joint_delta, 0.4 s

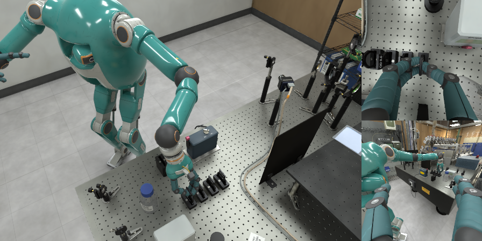R joints 53 45 -5 111 127 -74 43, 397 -62 328, -24 96 -11, 97 24 4, 126, tips 0 -75 146, 12 74 147, -12 74 147. L joints 36 75 -6 70 -126 85 -40, 481 684 73, 13 34 -93, 85 -53 -8, 0, tips 0 7 145, 12 -10 146, -12 -9 147. Torso joints 436. Camera 893 867 901, -62 -30 -73, -42 91 -3

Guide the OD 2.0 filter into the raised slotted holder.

R498500500500500500499500 L436545553626540559572500t500472482i500521489m500524487
